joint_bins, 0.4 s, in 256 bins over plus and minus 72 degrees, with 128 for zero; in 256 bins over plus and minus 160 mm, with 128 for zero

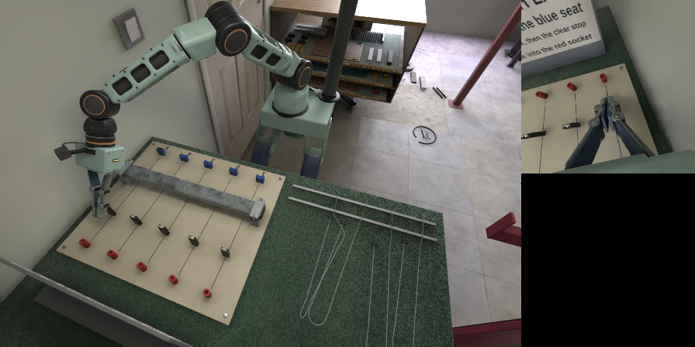R joints 20 46 -24 70 54 47 115, 701 -338 57, 60 0 -80, 0 -100 0, 0. Torso joints 236. Base. Camera 873 201 644, -58 -23 -78, -35 94 -2

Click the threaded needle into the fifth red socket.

130 131 133 125 133 123 120 0 128 128 128 128
